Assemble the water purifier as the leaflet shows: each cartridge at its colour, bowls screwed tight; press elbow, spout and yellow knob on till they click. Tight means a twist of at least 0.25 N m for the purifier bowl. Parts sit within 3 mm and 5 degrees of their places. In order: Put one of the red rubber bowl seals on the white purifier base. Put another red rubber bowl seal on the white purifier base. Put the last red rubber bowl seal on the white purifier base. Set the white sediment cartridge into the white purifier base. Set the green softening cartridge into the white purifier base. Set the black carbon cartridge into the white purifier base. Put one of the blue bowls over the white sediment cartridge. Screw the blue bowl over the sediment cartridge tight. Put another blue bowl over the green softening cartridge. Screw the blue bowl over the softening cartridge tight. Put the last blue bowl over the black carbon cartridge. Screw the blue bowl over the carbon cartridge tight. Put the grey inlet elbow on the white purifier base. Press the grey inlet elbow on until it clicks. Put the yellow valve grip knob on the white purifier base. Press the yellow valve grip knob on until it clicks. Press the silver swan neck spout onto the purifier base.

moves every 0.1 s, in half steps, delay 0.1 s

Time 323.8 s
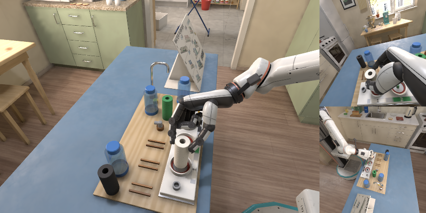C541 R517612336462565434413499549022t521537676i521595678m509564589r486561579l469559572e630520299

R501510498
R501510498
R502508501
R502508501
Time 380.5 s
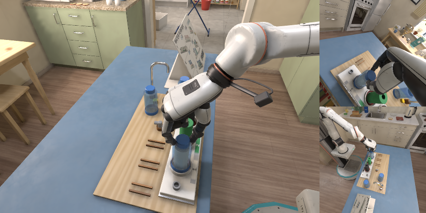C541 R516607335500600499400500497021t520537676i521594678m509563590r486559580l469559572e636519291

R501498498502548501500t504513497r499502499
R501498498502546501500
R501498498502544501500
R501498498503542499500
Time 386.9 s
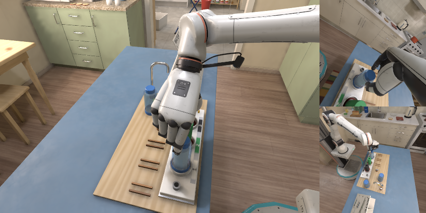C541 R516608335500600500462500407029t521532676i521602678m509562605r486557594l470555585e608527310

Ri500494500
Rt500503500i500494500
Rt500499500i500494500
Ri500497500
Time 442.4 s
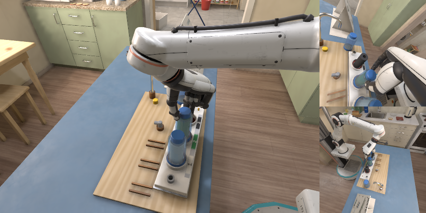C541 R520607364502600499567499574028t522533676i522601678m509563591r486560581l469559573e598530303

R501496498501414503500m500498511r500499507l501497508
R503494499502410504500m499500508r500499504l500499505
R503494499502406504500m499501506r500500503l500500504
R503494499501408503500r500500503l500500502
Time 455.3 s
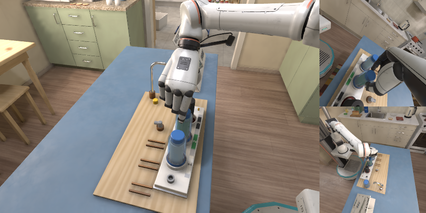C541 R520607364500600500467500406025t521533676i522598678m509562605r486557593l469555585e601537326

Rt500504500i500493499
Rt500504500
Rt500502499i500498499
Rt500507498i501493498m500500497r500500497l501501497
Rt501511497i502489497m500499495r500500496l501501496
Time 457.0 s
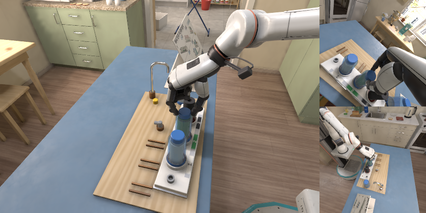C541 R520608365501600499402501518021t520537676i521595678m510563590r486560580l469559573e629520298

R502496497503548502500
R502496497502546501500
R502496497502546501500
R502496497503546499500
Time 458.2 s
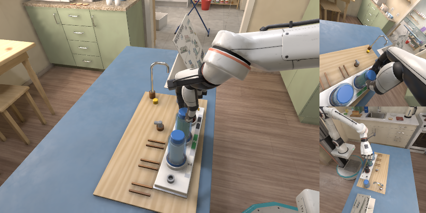C541 R520608365499600500488500599021t521537676i521595678m510564589r485561580l469559572e624521295

R498496499499594497500
R498496499499594497500
R498496499499588497500
R498496499499584497500
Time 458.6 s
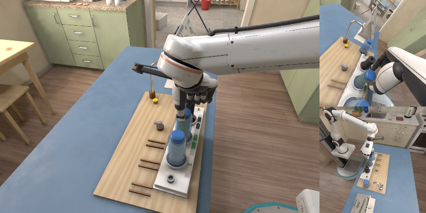C541 R520608364499600501555500584021t521537676i521595678m510564589r485561580l469559572e604527301

R498496499499582497500
R500496500498578499500
R500496500498574499500
R500496500498552499500t504509498i502487497r500501499
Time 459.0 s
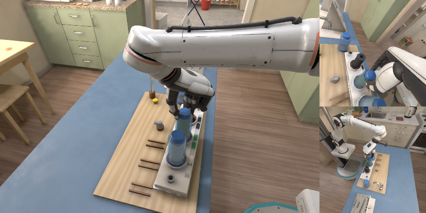C541 R520608364500600501592500538021t521537676i521595678m510564589r485561580l469559572e588538309

R498496499498522499500
hold
hold
R503498499500500500500
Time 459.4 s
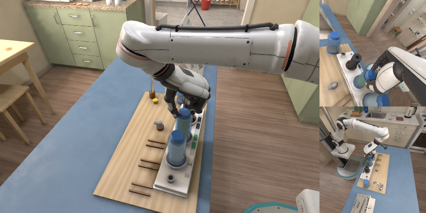C541 R520608364501600501596499529021t522538676i522596678m510564589r486561580l469559572e586541311

hold
R500498500
R500498500
Rt501508498i501488497
R500498500500502500500t501504499i501494498
R500496500499506502500t501500500i501500500
Rt500499500i500501500
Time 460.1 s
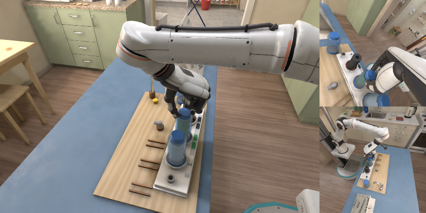C541 R520608364501600500596499528021t522538676i522597678m510564589r486561580l469559572e585541311

R502500501500498500500t500498500i500501500
R502502501500478500500t500497500i500501500
R502500501500450500500t500497500i500502500
R503496499500430500500t500495501i500505500m500498506r501497504l500498504
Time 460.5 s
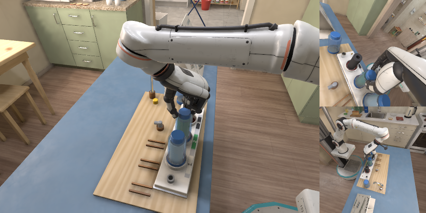C541 R520608365501600500593500538025t522535676i522599678m510564589r486561580l469559572e589537309

R501496498502422501500m500497510r501496505
R501496498502418501500t499497500i500502499m499497511r500498508l501497505
R504496498502416501500m499500509r499499505l501499506
R504496498501412503500i500499500m500501506r499499504l501499505
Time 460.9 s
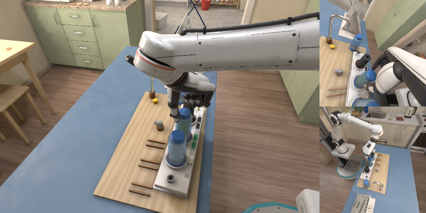C541 R520608365502600499555500584030t522531677i522603678m509561600r486558587l469556578e605527301

R503496499501408503500r500500503l501500505
R503496499501404503500r500500503
R504496498501406503500m500500501r500500503
R503496499501410505500r500500503l500500501
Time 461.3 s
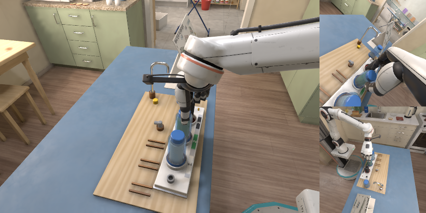C541 R520608364503600499487501599031t521530676i522603678m509562605r486557591l470556584e624521295

R503496499501426505500
R504496500500440504500
R503496502500446504500
R502496504501450503500
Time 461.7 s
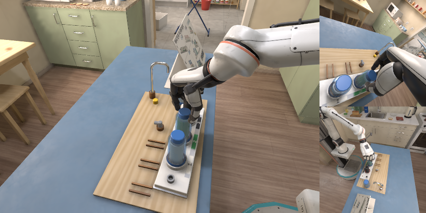C541 R520608364502600500437501578030t521530676i522603678m509562605r486557594l470556584e633520293

R503498502501456503500
R502498501499456502500
R502498501499456502500
R502498501499456502500
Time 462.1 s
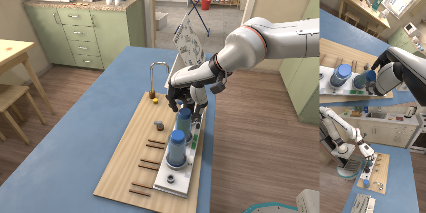C541 R520608364502600501414501551030t521530676i522603678m509562605r486557594l470556584e633520294

R503498502497454501500
R502498501497452501500
R502500501499448502500
R500500500497444501500
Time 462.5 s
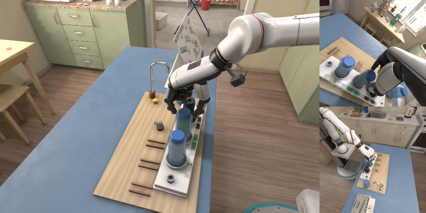C541 R520608364501600501402501518030t521530676i522603678m509562605r486557594l470556584e629520298

R500498500497440501500
R502500501497436501500
R502500501498428499500
R502500501497418498500
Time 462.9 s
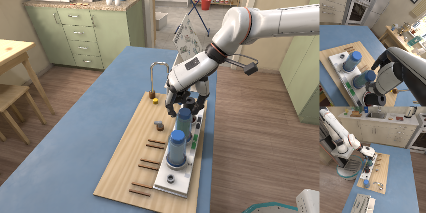C541 R520608364500600502404501471030t521530676i522603678m509562605r486557594l470556584e621523308

R502500501497416498500
R502500501497418498500
R500500500498418496500
R500500500498422496500
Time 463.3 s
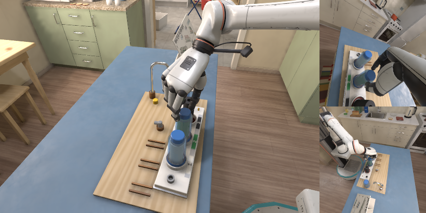C541 R520608365499600502440501420030t521530676i522603678m509562605r486557594l470556584e607532321

R499500497496448495500
hold
R501500498
R503500499499500497500
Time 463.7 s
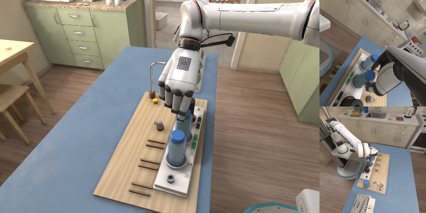C541 R520608365500600500467500406030t521530676i522603678m509562605r486557594l470556584e601537326

hold
Rt500501500i500498500
Rt500504500i500495500
hold
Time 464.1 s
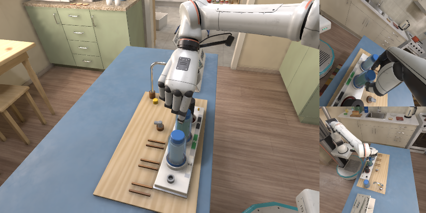C541 R520608365500600500467500406029t521531676i522602678m509562605r486557594l470556584e600537326

Rt500504500i500495500
Rt500503500i500495500
Rt500503500i500495500
Rt500503500i500500499
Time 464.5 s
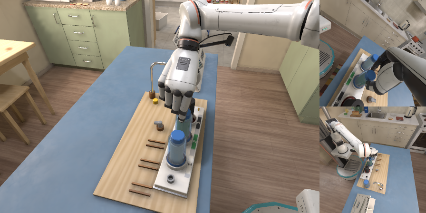C541 R520608365501600500467500406022t522536677i522596678m509562605r486557594l470556584e600537326

Rt500502500i500496499
Rt500506499i500491498m500500497r500500497l500500498
Rt500511497i501486497m500499495r500500496l501500496
R503498499500502500500r500500496l501501496
R502498501500526500500t501512497i502487497m500500495r500500496l501501496
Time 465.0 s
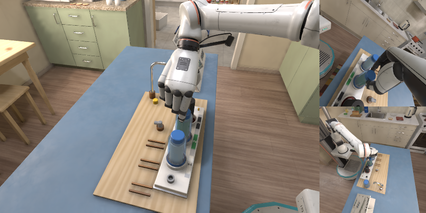C541 R520608364501600500467500406020t521537676i521595678m509561601r486557590l470556581e601537326

R502498501502558501500t501511498m500500495r500500496l501501497
R503498499501576503500m500500496r500501496l501501497
R503498499501582503500m500500496r500501496l500501497
R503498499502584504500t502512498m500500496r500501496l500501497
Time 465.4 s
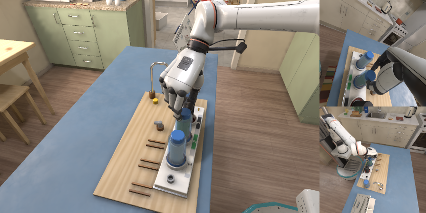C541 R520608365502600499425501434020t521537676i522594678m510561595r486558585l470558576e612528317

R503496499502586504500m500500496r499501496l500501497
R504496498502582504500m500501497l500501497
R504498498502572504500m500502498r499502498
R504496498503568502500
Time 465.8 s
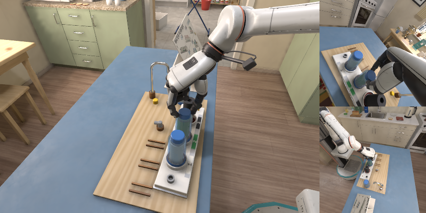C541 R520608365501600499401501489020t521537676i522594678m510562591r486559581l469559573e624522304

R502496497503560502500m500502498r500502499l500500499
R502498497503554502500
R502498497503550502500
R501496498503548502500
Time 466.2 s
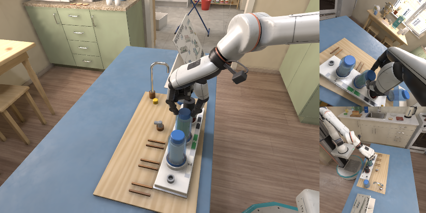C541 R520608365501600499405501531021t520537676i522595678m510564589r486561580l469559572e631520296

R501498498502546501500
R500498496503546499500
R500498496503544499500
R499498497502544501500
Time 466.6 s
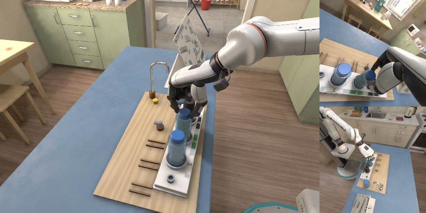C541 R520608365501600499421501562021t520537676i522595678m510564589r486561580l469559572e633519293

R499498497502548501500
R499498497501552498500
R499498497501556498500
R499498497501566498500
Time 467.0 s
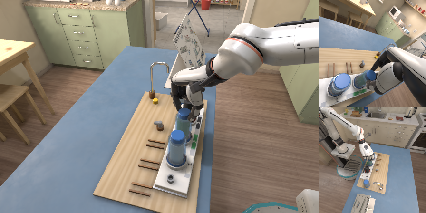C541 R520608365500600499451501587021t520537676i522595678m510564589r486561580l469559572e631520293

R499496497501578498500t504511497
R498496499501586498500
R498496499501592498500
R497496498501596498500
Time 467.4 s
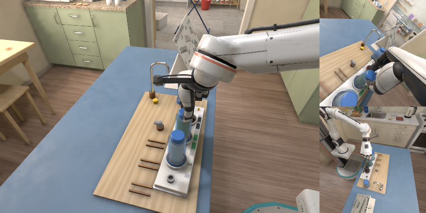C541 R520608365499600500512501599022t521537676i522594678m510564589r486561580l469559572e618522297

R497496498499592497500
R497496498499588497500
R497496501499582497500
R497496501499580497500
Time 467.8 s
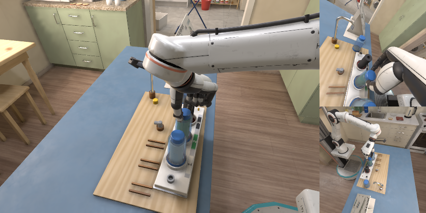C541 R520608365500600501572500570021t521537676i522595678m510564589r486561580l469559572e598531303

R497496501498578499500
R497496501498568499500
R497496501497540501500
hold
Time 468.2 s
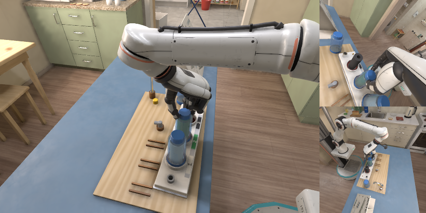C541 R520608364500600501595500530021t521538676i521596678m510564589r486561580l469559572e586540310

hold
R503498499500500500500
hold
R500498500
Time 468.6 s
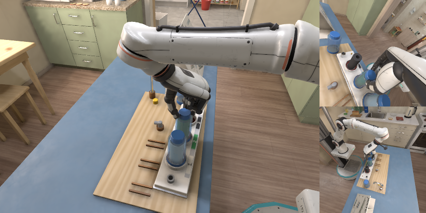C541 R520608364500600500596500529021t522538676i522596678m510564589r486561580l469559572e586540311

hold
hold
R499496502500504500500t501506499i500492498
R499496502500506500500t500501500i500499500
R499496502500502500500t500499500i500501500
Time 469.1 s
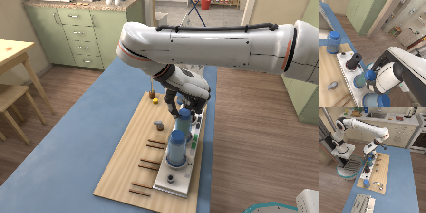C541 R520608364501600500596499527021t521538676i521596678m510564589r486561580l469559572e585541311

R502498501500490500500t501498500i501501500
R503500499500464500500t501497500i501501500
R503498499500438500500t501497500i501502500
R503496499501426503500t500496500i500504500m500498505r500498503l500499502
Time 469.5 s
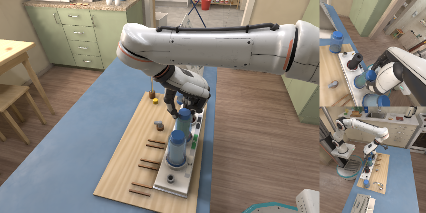C541 R520609365501600500590499544025t522535676i522599678m510564589r486561580l469559572e590536307

R501496498501424503500m500499508r500499505l501497508
R502496497502424501500t500497501m499499508r500499505l500499506
R502496497502418501500t500498501m499500509r500498509l501499503
R503496499501412503500m500499508l501500502
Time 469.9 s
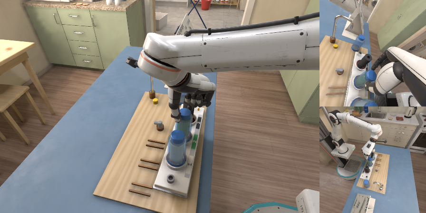C541 R520609365501600500550500587030t522531676i522602678m509563597r486559586l469557578e606526300

R503496499501408503500m500499505r500499506l500500504
R504496498501406503500m500500503r500500503l500500504
R504496498501408503500
R503496499501418505500l501500502
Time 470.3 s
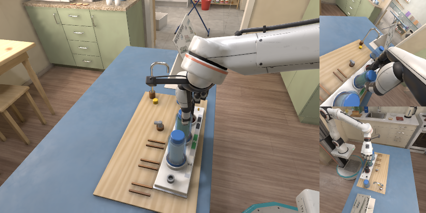C541 R520609364502600499483501598031t522530677i522603678m509562604r486557593l469556583e625520295

R503496499500432504500m500500501l501499501
R503496499501440503500l501499501
R503498502501446503500
R503498502500452504500
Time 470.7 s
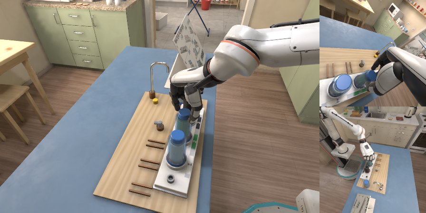C541 R520608364502600500436501577031t522530677i522603678m509562605r486557594l470556584e633520293

R502498501498454503500
R502498501499454502500
R503498502499454502500
R503498502499454502500
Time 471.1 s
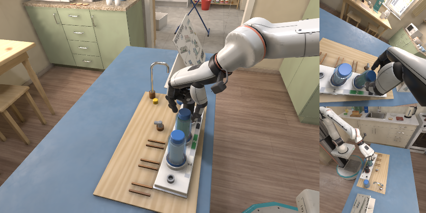C541 R520608364502600501413501549031t522530677i522603678m509562605r486557594l470555584e633520294

R502498501499454502500
R500498500499452502500
R500498500497446501500
R500500500497444501500
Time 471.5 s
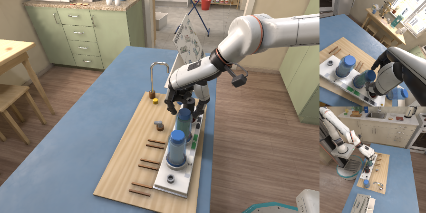C541 R520608364501600501401501515031t522530677i522603678m509562605r486557594l470555584e629520299

R502500501497438501500
R502498501497430501500
R501500503498424499500
R500500500497422498500
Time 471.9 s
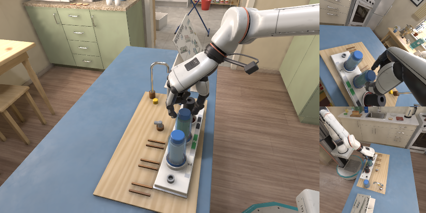C541 R520608365500600502406500466031t522530677i522603678m509562605r486557594l470555584e620524309

R500500500497418498500
R500500500497420498500
R501500498498424496500
R501500498498426496500
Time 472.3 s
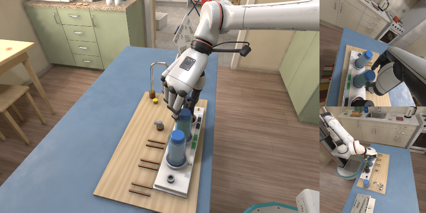C541 R520608365499600501443500418030t522530677i522603678m509562605r486557594l470555584e606532322

R501500498498436496500
R500500500498462496500
R501500498
hold
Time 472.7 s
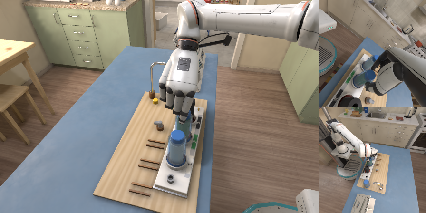C541 R520608365499600501477500403030t522530677i522603678m509562605r486557594l470555584e599539327

hold
Rt500505500i500495500
R501498498t500506500i500494500
Rt500505500i500494500
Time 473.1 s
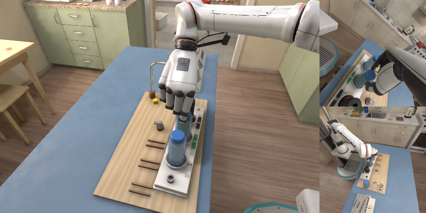C541 R520608365500600500477500403026t522533677i522600678m509562605r486557594l470555584e598539327

Rt500505500i500494500
Rt499500500i500493500
Rt500505499i500494499
Rt501513497i502487496m500500496r500500496l500501497
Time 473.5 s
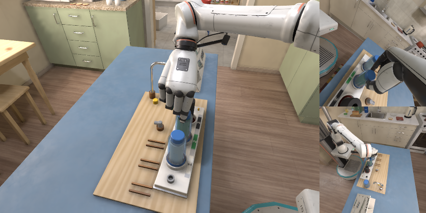C541 R520608364500600500477500403021t521536677i522595679m509562605r486557594l470555584e598539327

Rt502521494i503480493m500499495l501500496
R503498499500510500500t502521494i503479493m500500495r500500496l501501496
R503498499500536500500t501522494i502478494m500500495r500500496l501501497
R503496499500562500500t502521495m500500496r500500496l501501497
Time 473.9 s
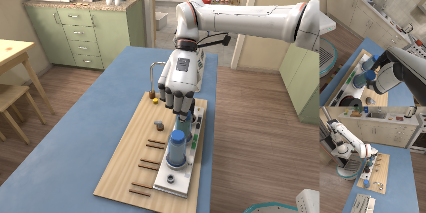C541 R520608365501600500466500406019t521538676i522594678m509562599r486557588l470557579e601537326

R503496499500572500500m500500496r500501496l500501497
R503496499501576503500m500500496r500501496l500501497
R503496499502578504500m500500496r499501496l500501497
R503496499502580504500m500500496r499501496l500501497
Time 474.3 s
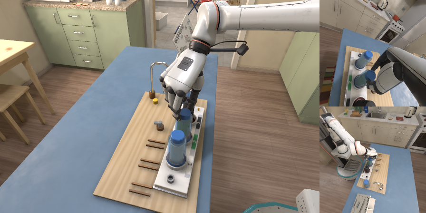C541 R520608365502600499421501439019t521537676i521594678m509562593r486558583l470558575e613527316

R503496499502580504500
R504496498504580505500t503522494m500502498r500502498l500501498
R502496497504572505500
R502496497502564504500
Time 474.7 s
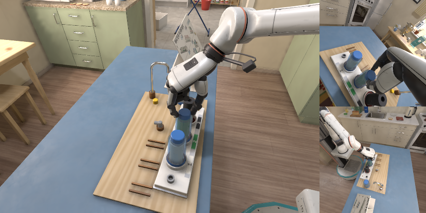C541 R520609365501600499400501494020t520537676i521594678m509563590r486559580l469560572e625521303

R501496498503560502500m500501499r499502499
R501496498503554502500
R502496497502550501500
R499496497502548501500
